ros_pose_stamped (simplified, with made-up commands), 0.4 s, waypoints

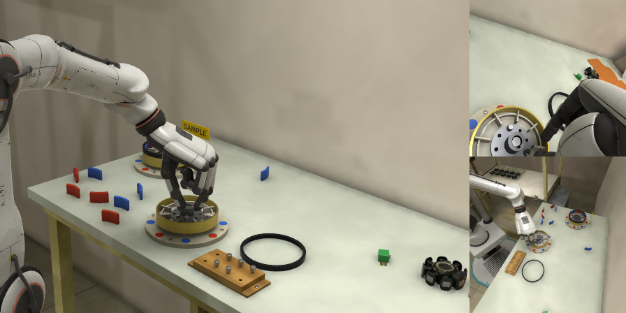R 484 247 935, 0 0 -100, 92 -39 0, 4, tips 21 48 176, 22 85 178, 9 62 94, -14 59 83, -31 57 75. Base. Camera 12 -907 1544, 41 83 -37, 90 -43 4
pose: {position: {x: 0.4837, y: 0.2469, z: 0.9348}, orientation: {x: 0.834, y: 0.552, z: 0.002, w: 0.000}}
gripper: {position: 0.0043}
thumb: {thumb_x: 0.0208, thumb_y: 0.0478, thumb_z: 0.1759}
index: {index_x: 0.0225, index_y: 0.0846, index_z: 0.1782}
middle: {middle_x: 0.0094, middle_y: 0.0623, middle_z: 0.0941}
ring: {ring_x: -0.0144, ring_y: 0.0591, ring_z: 0.0833}
little: {little_x: -0.0311, little_y: 0.0574, little_z: 0.0755}
base: {forward: 0.0000, left: 0.0000, turn_left: 0.000}

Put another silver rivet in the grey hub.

pose: {position: {x: 0.4945, y: 0.1599, z: 0.9406}, orientation: {x: 0.834, y: 0.551, z: 0.002, w: 0.000}}
gripper: {position: 0.0051}
thumb: {thumb_x: 0.0209, thumb_y: 0.0484, thumb_z: 0.1760}
index: {index_x: 0.0224, index_y: 0.0850, index_z: 0.1781}
middle: {middle_x: 0.0089, middle_y: 0.0616, middle_z: 0.1044}
ring: {ring_x: -0.0146, ring_y: 0.0572, ring_z: 0.0933}
little: {little_x: -0.0302, little_y: 0.0560, little_z: 0.0812}
base: {forward: 0.0001, left: 0.0000, turn_left: 0.000}
